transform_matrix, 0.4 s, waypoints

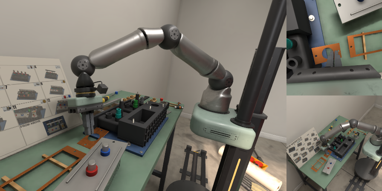R 456 507 44, -25 12 -96, 10 99 10, 2. Base. Camera 136 852 311, 35 -90 -26, -91 -39 12
matrix: -0.964 0.095 -0.248 0.456 0.067 0.991 0.119 0.507 0.257 0.098 -0.961 0.044; gripper: 0.002
base: 0.000 0.000 0.000

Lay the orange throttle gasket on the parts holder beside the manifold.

matrix: -0.747 0.630 -0.212 0.455 0.624 0.774 0.106 0.502 0.231 -0.053 -0.972 0.050; gripper: 0.000
base: 0.000 0.001 0.000
